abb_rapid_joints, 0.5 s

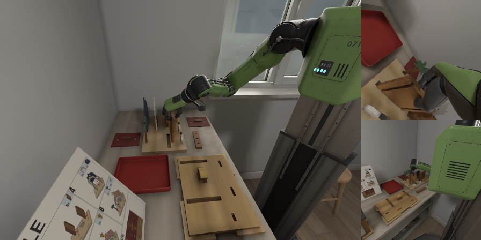R joints -7 43 124 -96 29, 393 -425 162, -20 -43 -88, 91 -42 1, 13, tips 15 31 124, 24 58 125, 7 58 125, -10 42 59. Torso joints 830. Base. Camera 731 162 536, -48 -73 -50, -85 53 4
MoveAbsJ [-6.9,42.9,124.4,-96.3,29.0], vmax, fine, tool0;
g_MoveTo 12.6;
Set_thumb [15.0,30.6,124.4];
Set_index [23.9,58.0,125.5];
Set_middle [6.6,58.4,125.3];
Set_ring [-10.0,42.1,58.5];
Set_torso [829.7];
Set_base [0.0,0.0,0.0];

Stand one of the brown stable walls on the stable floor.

MoveAbsJ [-7.1,43.6,127.7,-99.9,28.8], vmax, fine, tool0;
g_MoveTo 0.0;
Set_thumb [16.0,36.7,122.7];
Set_index [23.2,54.3,124.3];
Set_middle [6.4,55.6,124.2];
Set_ring [-9.9,42.1,58.4];
